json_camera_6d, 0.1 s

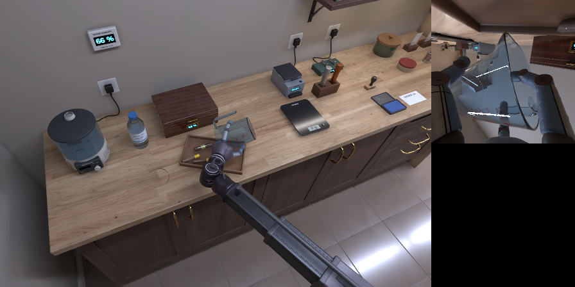R 59 -26 1189, 32 -56 76, -81 -58 -9, 91, tips 0 -70 146, 16 9 141, -61 38 146. Camera 1934, 1 -62 -78
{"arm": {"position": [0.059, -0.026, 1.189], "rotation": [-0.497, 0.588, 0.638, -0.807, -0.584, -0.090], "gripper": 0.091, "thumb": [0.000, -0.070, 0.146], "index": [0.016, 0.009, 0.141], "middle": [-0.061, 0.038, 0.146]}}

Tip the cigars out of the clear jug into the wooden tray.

{"arm": {"position": [0.058, -0.027, 1.189], "rotation": [-0.435, 0.631, 0.643, -0.842, -0.539, -0.040], "gripper": 0.076, "thumb": [0.000, -0.049, 0.148], "index": [0.016, 0.009, 0.141], "middle": [-0.039, 0.012, 0.147]}}
